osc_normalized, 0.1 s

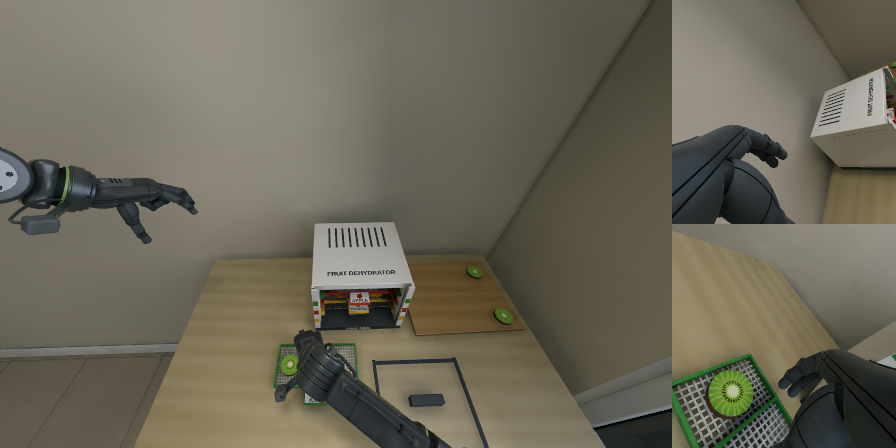R 369 68 57, 0 0 -100, 94 34 0, 60, tips 13 3 105, 20 76 105, 5 76 105, -8 34 55, -18 33 50. L 482 298 422, 14 -16 -98, -68 70 -21, 77, tips 13 6 104, 20 -84 105, 5 -84 105, -8 -33 55, -18 -33 50. Base. Camera 137 1 718, 74 -3 -67, -4 -100 0

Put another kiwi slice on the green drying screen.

[0.006, -0.190, 0.010, 0.002, -0.001, -0.008, -0.50, 0.000, 0.000, 0.000, 0.000, 0.000, 0.000, 0.000, 0.000, 0.000, 0.000, 0.000, 0.000, 0.000, 0.000, 0.000, 0.000, -0.002, 0.001, 0.000, 0.000, 0.000, -0.90, 0.000, 0.000, 0.000, 0.000, 0.000, 0.000, 0.000, 0.000, 0.000, 0.000, 0.000, 0.000, 0.000, 0.000, 0.000, 0.000, 0.000, 0.000]
